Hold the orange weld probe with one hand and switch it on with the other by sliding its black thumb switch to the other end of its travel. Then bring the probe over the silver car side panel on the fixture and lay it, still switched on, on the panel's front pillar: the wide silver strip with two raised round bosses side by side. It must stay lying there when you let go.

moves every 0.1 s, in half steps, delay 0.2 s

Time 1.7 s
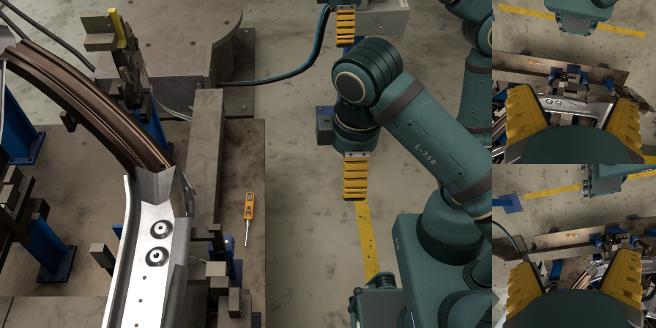C552 R539645455500600500499500400087e611638440 L532643362500600500499500400087e588637314

hold
R500506500 L500506500
R500520500e500518500 L500518500e500518500
R500534500e500536500 L500534500e500536500
R500546500e502544500 L500548500e502544498
R500552500e506542499 L500552500e504542496
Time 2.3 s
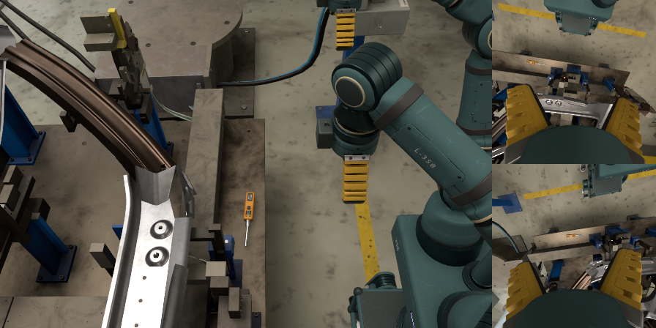C552 R540648455500600500499500400087e612639440 L532646361500600500500500400087e588638314

R502546500e502542500 L500546500e502542498
R500536500e498540500 L500536500e498540502
R498528500e492542501 L500528500e495542507
L500512500
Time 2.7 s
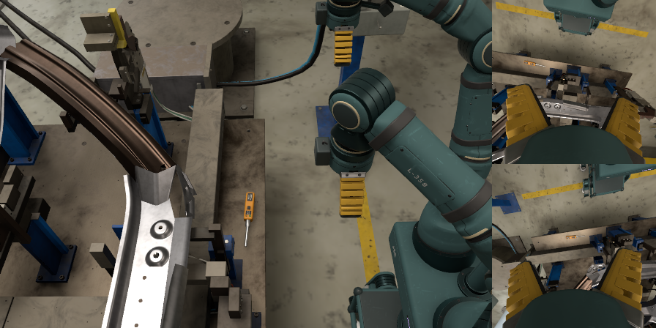C552 R540659455500600500499500400087e612651440 L532658361500600500499500400087e588649313

hold
hold
hold
hold
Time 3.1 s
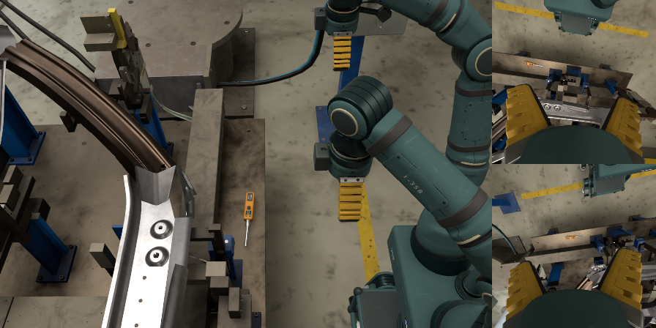C552 R539660455500600500499500400087e611653440 L532659361500600500499500400087e588652314

R496512502500502500460 L496504500498504502460
R493526507498506498500 L496506500498508504460
R485548513496514496500 L492510503497516506460
R476566518496520496500 L486516503493522509500
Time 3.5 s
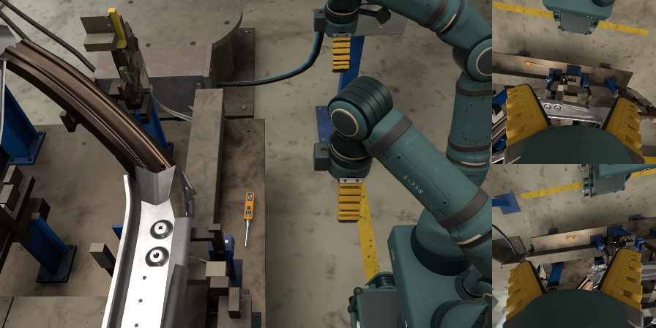C552 R539662455500600500498500400086e612653440 L531660361499600499497499400087e588652314

R470584523494524497500 L482520504491528513500
R468594525494526497500 L480524504491532515463
R468596525494528497500 L482524502491532515500
R466596525494528497500 L482522502491532515500
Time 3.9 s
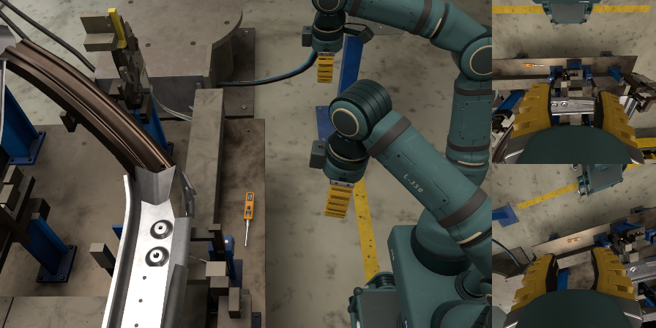C552 R533681460503600495480495402048e610654441 L528664362489599495476492403049e589652313

R466600527494528497500 L480522504491534515500
R466596525494528497500 L480522504491532515500
R466596525494528497500 L480522502489532515500
R466598525494528497500 L482524502489534517500
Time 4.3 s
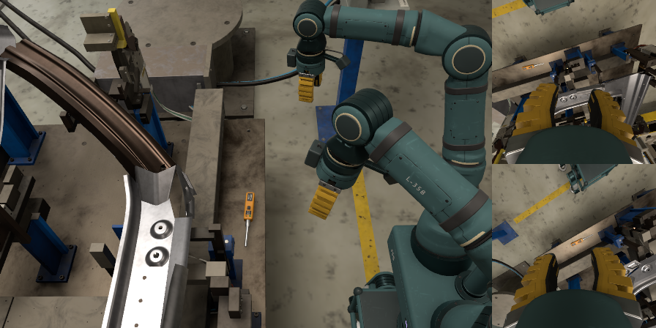C552 R525703466505599489459492409048e603656444 L524669363476597492455482413045e591652311

R466598525494528497500 L482524504491532515500
R466600527494528497500 L482522504491532515500
R466600527494528497500 L478522504491534515500
R466598525494528497500 L480524504491534515500
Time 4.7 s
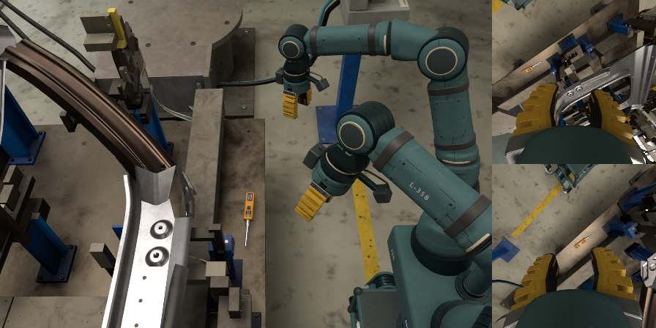C552 R518724471505598482441489420048e592660448 L519674364463593493437469428045e593651308

R466598525494528497500 L482524502491534515500
R466598525494528497500 L482522504491532515500
R464600527493528495500 L480522504491532517500
R464598527494528497500 L480524504489534517500
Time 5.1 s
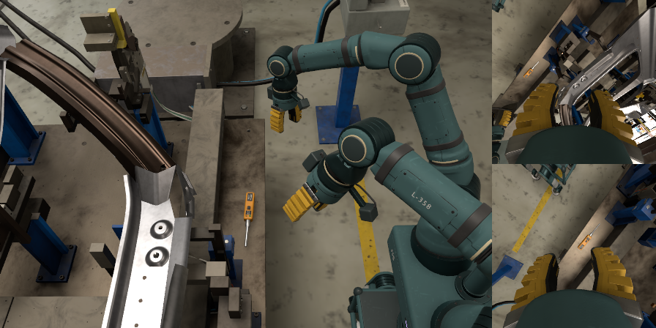C552 R510746477504597476425487436048e579669454 L515679364452588497426458448045e595651305

R466598525494528497500 L482524504489534515500
R466596525494528497500 L482522504491532515500
R466596525494528497500 L482522504491532515500
R466596525494528497500 L482524504491534513500
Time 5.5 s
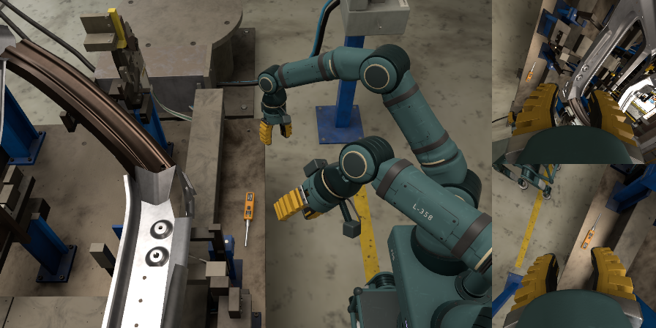C552 R503765482503596471413488452048e569678459 L511684365443582503421446469045e597651303

R466600527494528497500 L482524502491534515500
R464600527494528497500 L480524502491532515500
R464598525494528497500 L480522504491532515500
R466598525494528497500 L480522504491534515500
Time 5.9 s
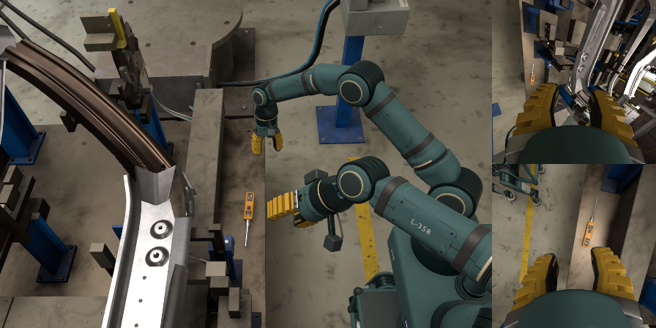C552 R495790489499594465404489474048e556700466 L507690366436575514424435496045e598652300

R466598521494526497500 L482524504491534515500
R467598515496524498500 L482524504491532515500
R470598505496522498500 L482522504491532515500
R472598496496518498500 L482522502491532515500
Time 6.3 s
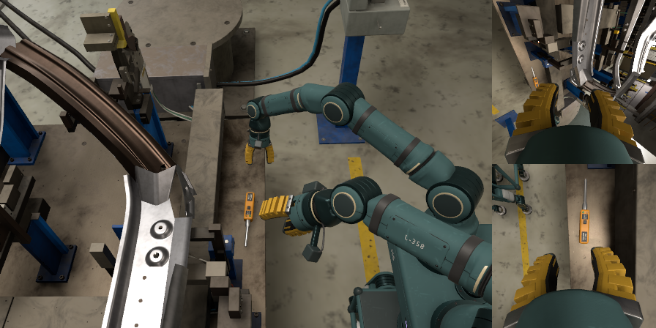C552 R488811493495592461401492494048e549722469 L502695367432569526434428519045e598652298

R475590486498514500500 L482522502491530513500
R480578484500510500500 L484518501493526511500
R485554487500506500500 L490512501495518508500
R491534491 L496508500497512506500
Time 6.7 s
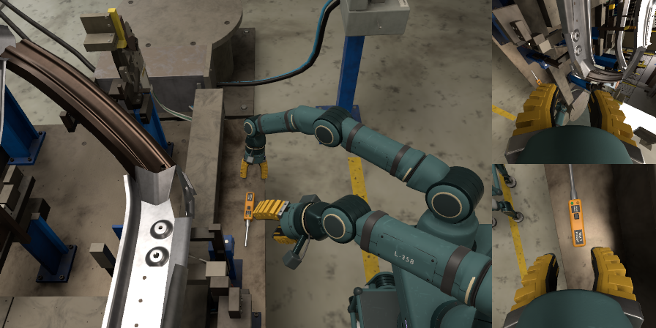C552 R483829492492591460400493505048e546739469 L499699367433565536446424536045e597653298

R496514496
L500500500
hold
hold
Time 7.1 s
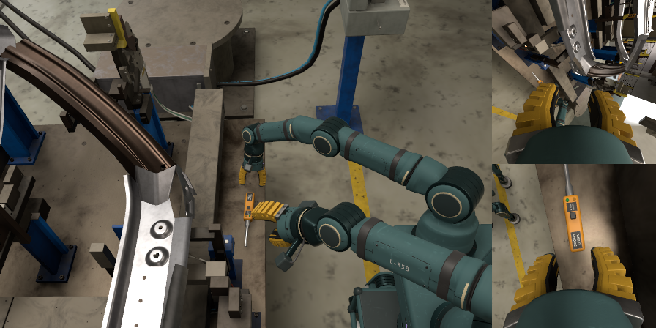C552 R482836490491591460400493507048e545748467 L498701368433563540451423541045e596653297

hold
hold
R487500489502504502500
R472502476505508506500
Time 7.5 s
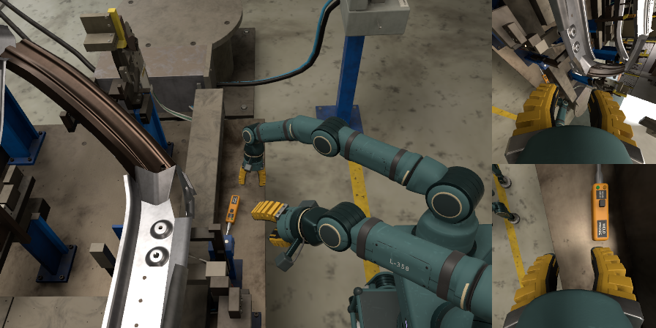C552 R482836490491591460400493507048e545748467 L498701368433563540451423541045e596653297

R452502456507512509500
R439502445509514513500
R445500451509514511500
R465500471507510507500
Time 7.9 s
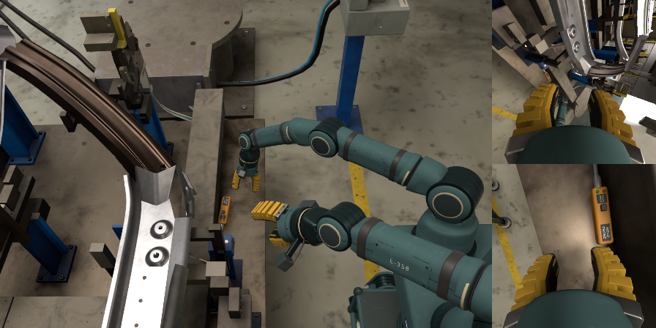C552 R474836483484592464402488513048e543745464 L498701368433563539451423541045e596653297

R485500487
hold
R500500500
hold
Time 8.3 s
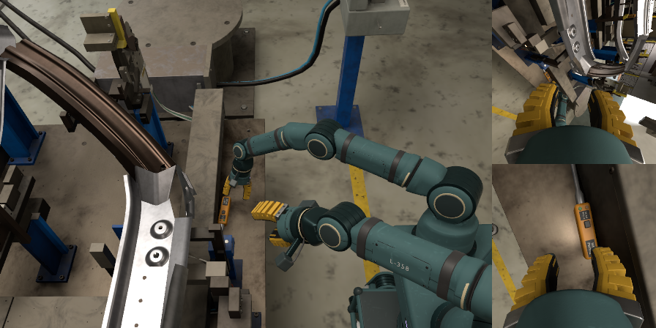C552 R467836478478593469403483518048e539743460 L498701368433563539451423541045e596653297

R500500500500500500460
R506498497502498502460
R514496495507492505460
R509494491513484509500
R503496488519478512461
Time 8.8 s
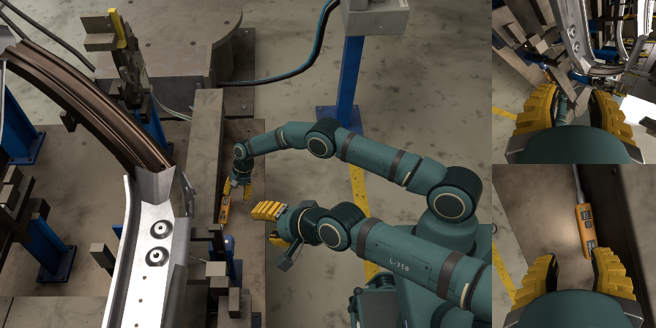C552 R468836477477593470403481517047e539741460 L498701368433563540451423541045e596653297

R497498484523474514500
R495500484523472516500
R495498486523474516500
R497498486523474514500
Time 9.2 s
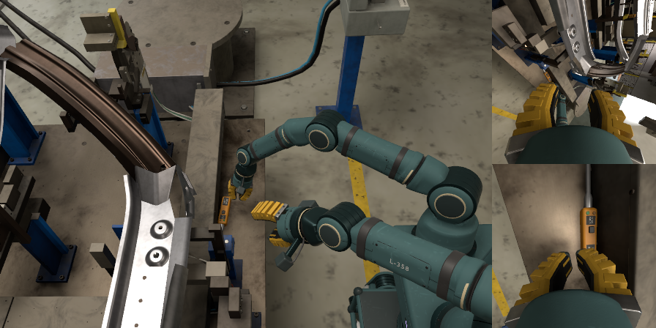C552 R468835474472594480404471496009e539733460 L498701368433563540451423541045e596653297

R495498484523474514500
R495500484523474516500
R495500486523474516500
R495498486523474516500
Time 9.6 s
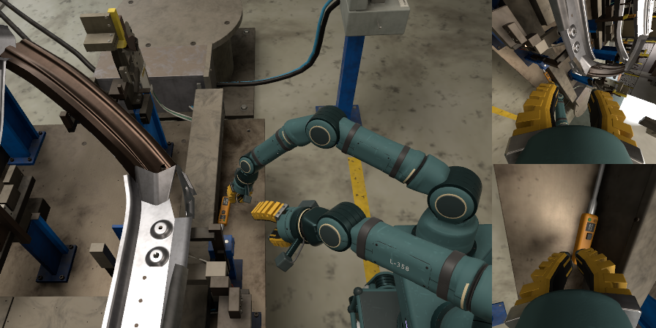C552 R467835471465593490411463471001e539728459 L498701368433563540451423541045e596653297

R495498484523474516500
R495500486523474514500
R495500486523472514500
R495498484521474516500
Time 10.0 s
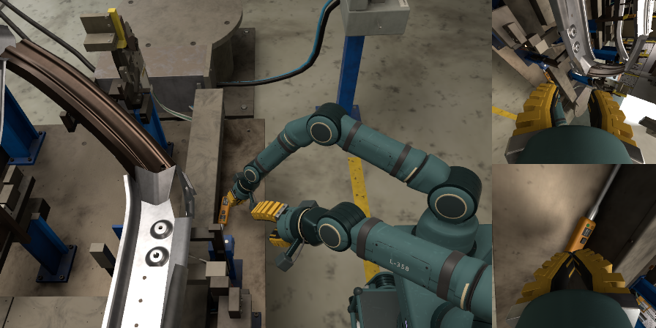C552 R466835468455589499424461448000e540725458 L498701368433563540451423541045e596653297

R495498484521474516500
R495500486523474516500
R495500486523474516500
R495500484523474516500
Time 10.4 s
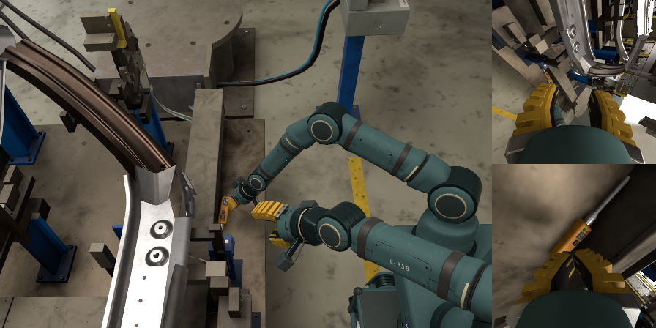C552 R465834465445583504441464427000e540724459 L498701368433563540451423541045e596653297

R495498484523474514500e493502491
R495500484523474514500e493502489
R495500484523474516500e493506491
R495500484523472516500
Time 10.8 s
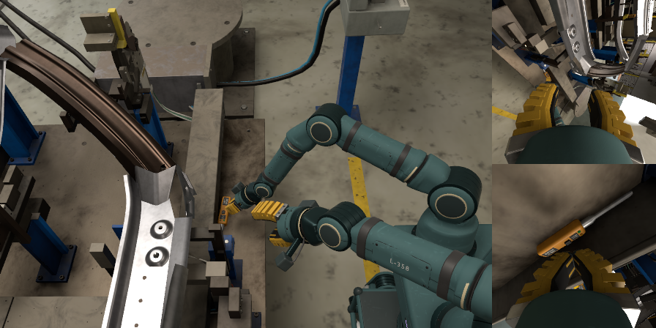C552 R464834461433574506464475410000e539725457 L498701368433563540451423541045e596653297

R495498484523474516500
R495500484523474516500
R495500484521474514500
R493502489519476514500
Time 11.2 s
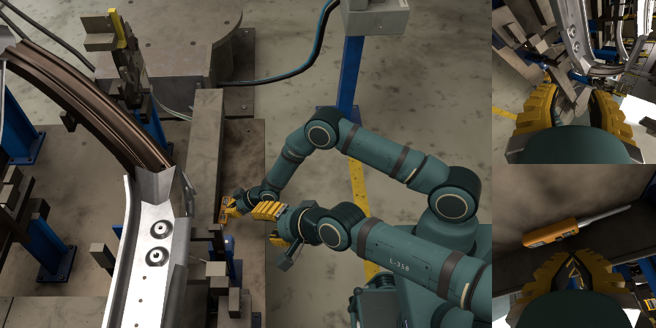C552 R462834458424565504485489402000e538727456 L498701368433563540451423541045e596653297

R487512491515484511500
R479522494508490505500
R474528498
R472532500
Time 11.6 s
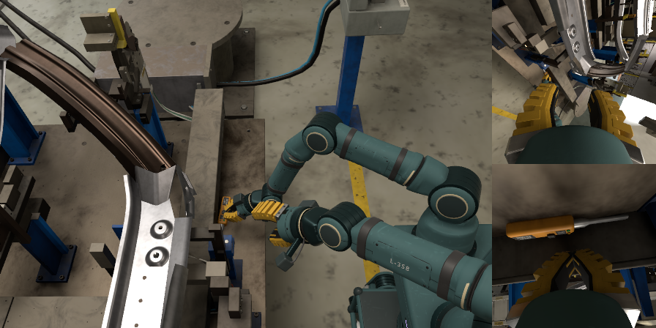C552 R459836456419559501499500400000e536732454 L498701368433563540451423541045e596653297

R478528500
R484518499
R492508501
hold
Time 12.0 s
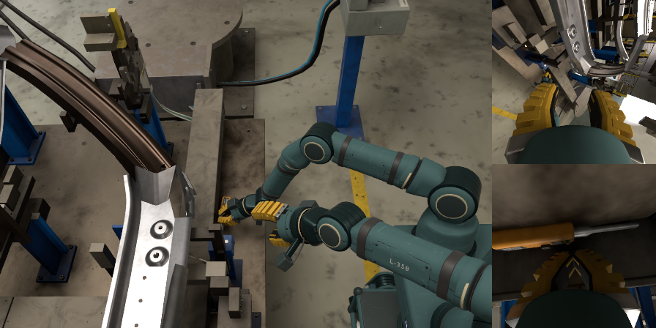C552 R455842456419559500499499400000e535739453 L498701368433563539451423541045e596653297

hold
R500500500
R500504500
R500508500
R500508500
R500508500
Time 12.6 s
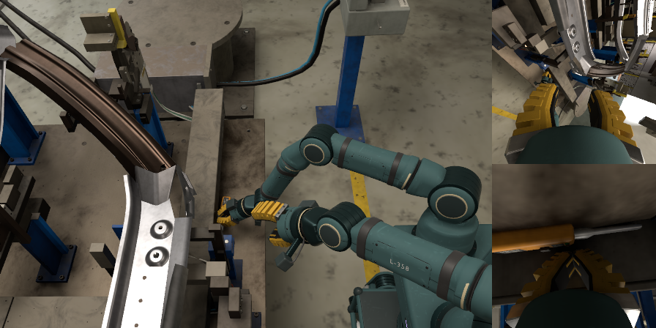C552 R454843456419559500499500400000e535740453 L498701368433563540451423541045e596653297

R500508500
R502510500
R502510500502500500500
R500500500500500500500
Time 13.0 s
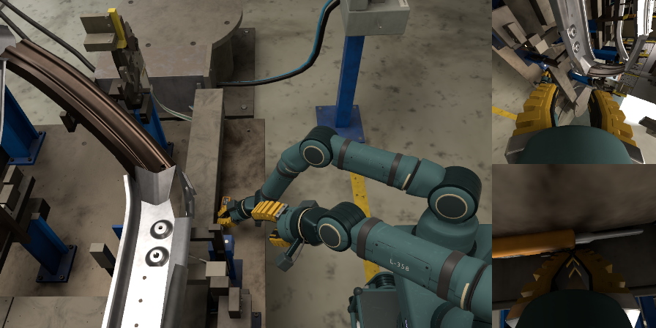C552 R454845456419559500499500400000e535743453 L498701368433563540451423541045e596653297

hold
R500500500500500500500
hold
hold
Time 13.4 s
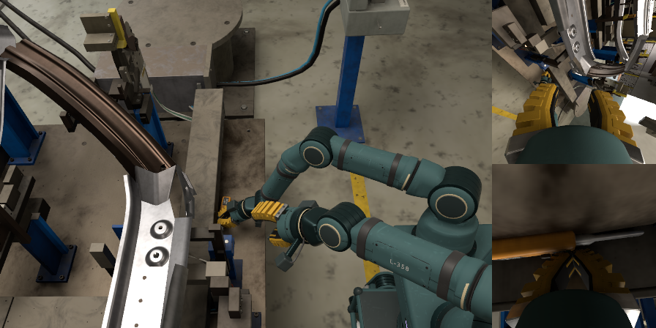C552 R454845456419559500499500400000e535743453 L498701368433563539451423541045e596653297

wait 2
R500502500
R502502500
R508504499
R516506501
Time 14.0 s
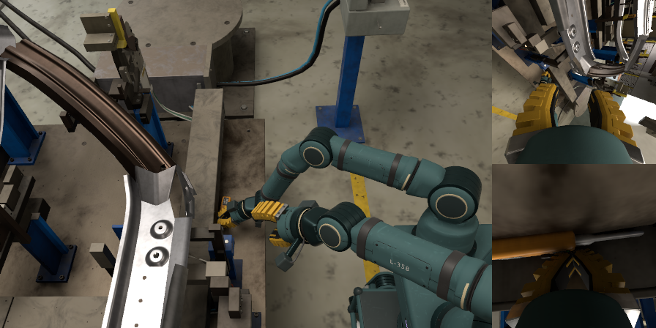C552 R454845456419559501499500400000e535743453 L498701368433563540451423541045e596653297

R520506500
R518506500
R512506501
hold
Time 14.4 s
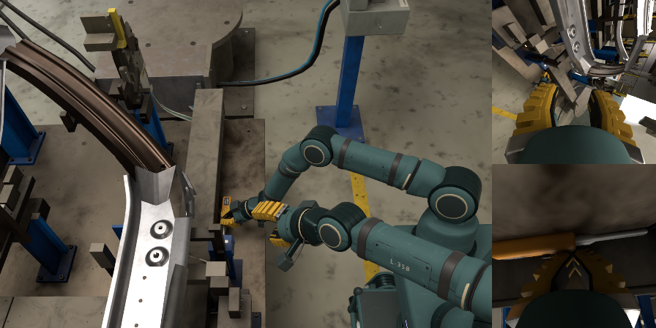C552 R457845456419558501499500400000e535742453 L498701368433563540451423541045e596653297

hold
R502502500499500494500
R502500500501500486500
R502496500500500478500
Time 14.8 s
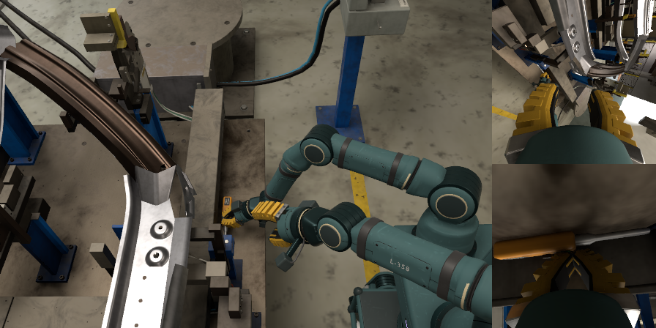C552 R458845456419558501499500400000e535741454 L498701368433563540451423541045e596653297

R500492502500500476500
R492490501500500478500
R486492499499500484500
R484496501499500490500
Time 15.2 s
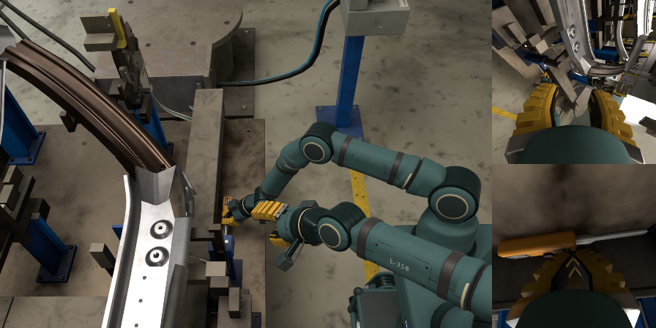C552 R458844456429571501500501400000e535737452 L498701368433563540451423541045e596653297

R486500503
R492500499
hold
hold
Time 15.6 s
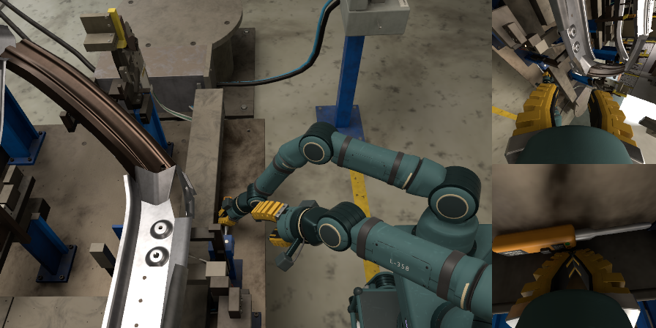C552 R455844456434575500500500400000e534737452 L498701368433563540451423541045e596653297

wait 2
R500504500
R500508500
R500510500
R498508500500502502500
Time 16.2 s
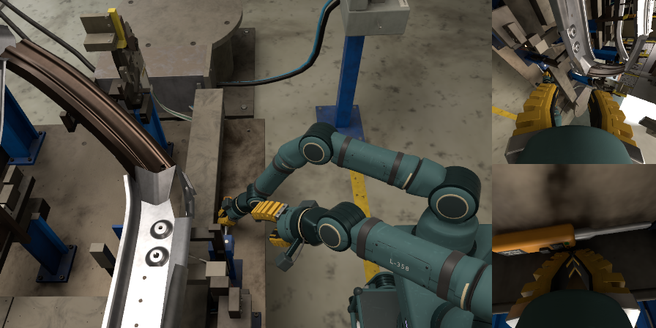C552 R455844456434575500500500400000e534737451 L498701368433563540451423541045e596653297

R498508500
R500510500
R500500500
hold
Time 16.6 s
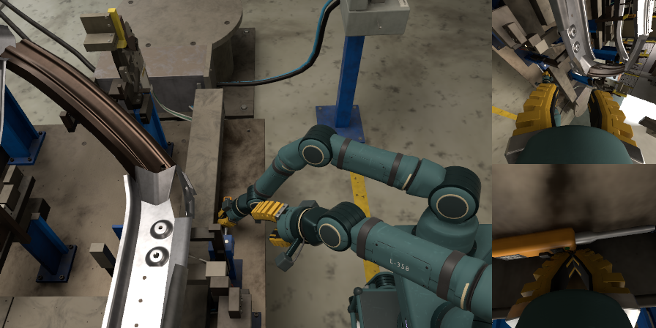C552 R455845456433574501499500400000e534739451 L498700368433563540451423541045e596653297

hold
hold
hold
hold
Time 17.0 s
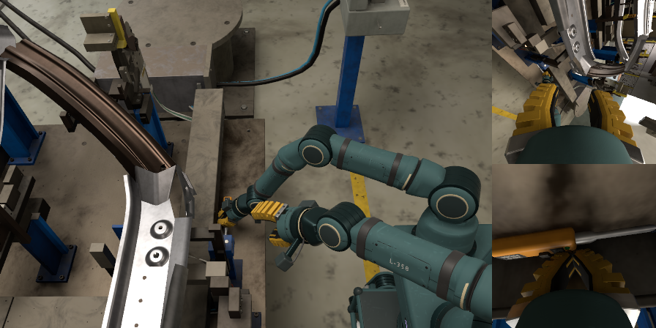C552 R455845456433574501499500400000e534739451 L498701368433563540451423541045e596653297

R502502500
R502504500
R508504501
R518506502
R527506506
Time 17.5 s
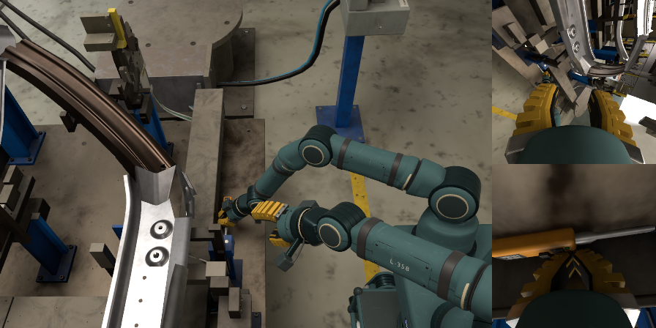C552 R455845456433574501499500400000e534738451 L498701368433563540451423541045e596653297

R533506505
R535506507
R535506507
R535506507
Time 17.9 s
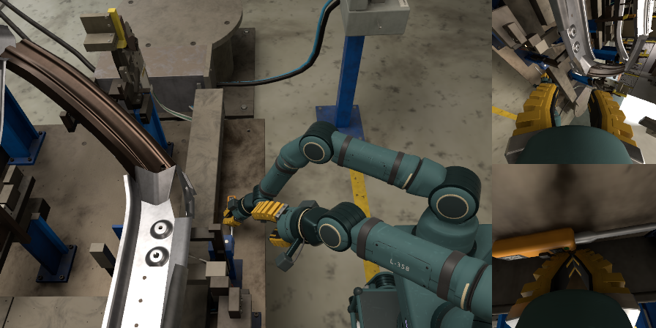C552 R460845457433574501499501400000e534736452 L498701368433563540451423541045e596653297

R535506505
R529506506
R520506504
R512506503
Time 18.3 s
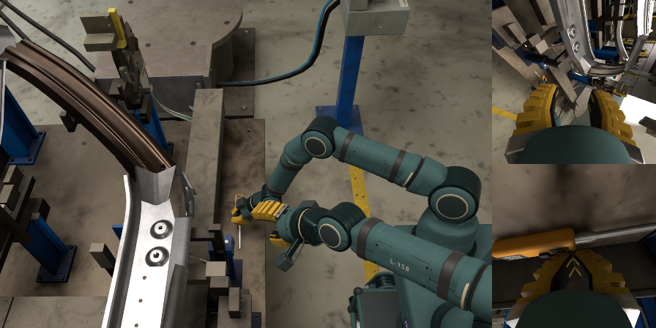C552 R467845458433574501499501400000e536733454 L498701368433563540451423541045e596653297

hold
hold
R506496499498500498540
R508484501498500498540
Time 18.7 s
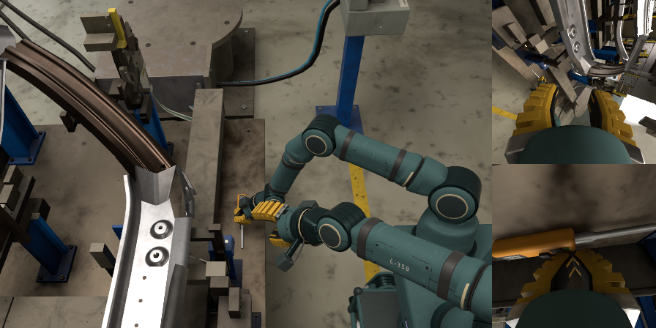C552 R469845458432574501499501400000e536732455 L498701368433563540451423541045e596653297

R508466503498502498540
R512456503498504498540
R509464507493510495540
R505478512487518489529
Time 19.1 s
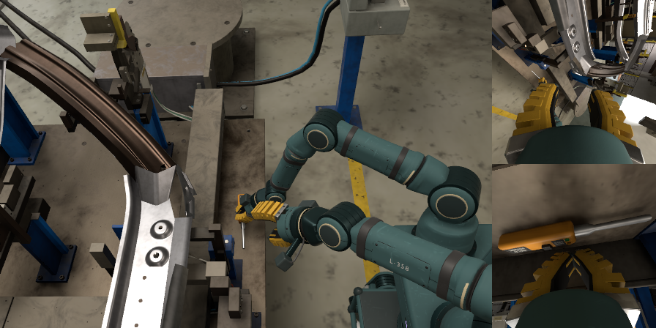C552 R471839459434575501498499400018e538725456 L498701368433563540451423541045e596653297

R503492516485524487500
R504498518483528485500
R504500520480530484500
R504500520481530486500
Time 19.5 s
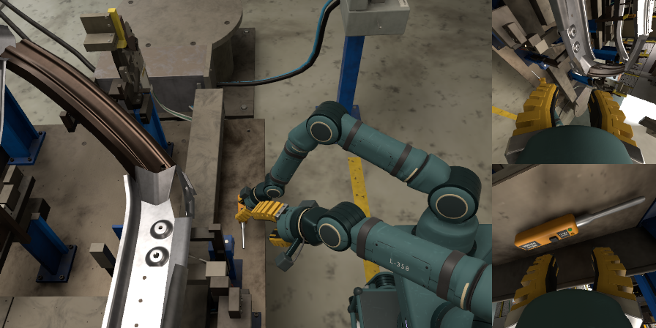C552 R473836462441581503480489403049e540722457 L498701368433563540451423541045e596653297

R504500520481530486500
R502500518482528483500
R502502520482528483500
R504502520481530486500
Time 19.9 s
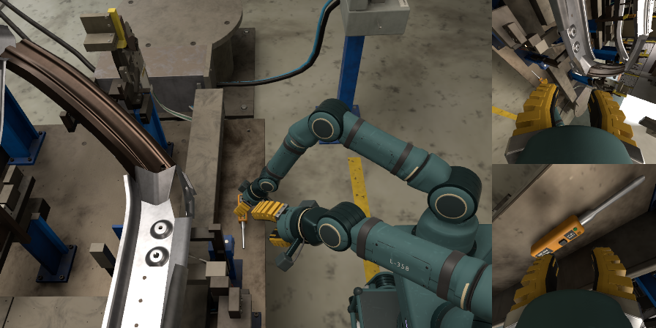C552 R473836466451587503458479412049e541722459 L498701368433563540451423541045e596653297

R504502520481530486500
R504500520480530484500
R504502518482528483500
R504502520483528485500
